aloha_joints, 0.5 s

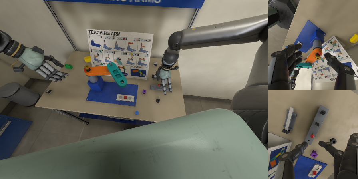R joints 109 51 -126 115 -66 2 -39, 464 -284 922, 0 0 -100, -99 -16 0, 30, tips 0 -25 145, 23 101 131, 0 23 146, -23 103 129. L joints 130 61 -125 105 -65 31 -29, 529 284 1110, 9 -40 -91, 98 22 0, 65, tips 0 42 145, 23 -40 147, 0 -40 147, -23 -40 147. Torso joints 772. Base. Camera 120 -14 1482, 49 -11 -86, -22 -98 0
[2.275, 1.067, -2.176, 1.839, -1.127, 0.549, -0.508, 0.52, 0.000, 0.042, 0.145, 0.023, -0.040, 0.147, 0.000, -0.040, 0.147, -0.023, -0.040, 0.147, 1.905, 0.891, -2.205, 2.011, -1.145, 0.030, -0.674, 0.24, 0.000, -0.025, 0.145, 0.023, 0.101, 0.131, 0.000, 0.023, 0.146, -0.023, 0.103, 0.129, 0.772, 0.000, 0.000, 0.000]

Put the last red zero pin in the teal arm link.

[2.274, 1.066, -2.175, 1.840, -1.126, 0.549, -0.506, 0.52, 0.000, 0.042, 0.145, 0.023, -0.041, 0.147, 0.000, -0.041, 0.147, -0.023, -0.041, 0.147, 1.887, 0.883, -2.211, 1.992, -1.138, 0.020, -0.685, 0.24, 0.000, -0.025, 0.144, 0.023, 0.103, 0.129, 0.000, 0.023, 0.147, -0.023, 0.103, 0.129, 0.772, 0.000, 0.000, 0.000]
